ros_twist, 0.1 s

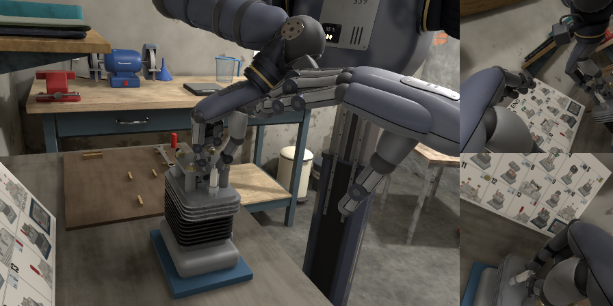R 527 7 1070, 5 -4 -100, 75 -65 6, 0, tips 11 37 123, 17 55 124, 6 45 63, -10 43 56, -22 42 51. L 594 196 1166, 3 -64 -76, -4 76 -65, 96, tips 15 12 123, 21 -106 124, 4 -107 125, -13 -107 121, -28 -103 103. Base. Camera 895 335 1286, -72 -58 -36, -65 76 7

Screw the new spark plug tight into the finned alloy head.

right_twist: {linear: {x: 0.000, y: 0.000, z: 0.000}, angular: {x: 0.02, y: -0.03, z: -0.07}}
right_gripper: {position: 0.001}
right_thumb: {thumb_x: 0.001, thumb_y: -0.013, thumb_z: 0.001}
right_index: {index_x: -0.004, index_y: 0.013, index_z: 0.001}
right_middle: {middle_x: 0.000, middle_y: 0.000, middle_z: 0.000}
right_ring: {ring_x: 0.000, ring_y: 0.000, ring_z: 0.000}
right_little: {little_x: 0.000, little_y: 0.000, little_z: 0.000}
left_twist: {linear: {x: 0.000, y: 0.000, z: 0.000}, angular: {x: 0.00, y: 0.00, z: 0.00}}
left_gripper: {position: 0.096}
left_thumb: {thumb_x: 0.000, thumb_y: 0.000, thumb_z: 0.000}
left_index: {index_x: 0.000, index_y: 0.000, index_z: 0.000}
left_middle: {middle_x: 0.000, middle_y: 0.000, middle_z: 0.000}
left_ring: {ring_x: 0.000, ring_y: 0.000, ring_z: 0.000}
left_little: {little_x: 0.000, little_y: 0.000, little_z: 0.000}
cmd_vel: {linear: {x: 0.000, y: 0.000}, angular: {z: 0.00}}
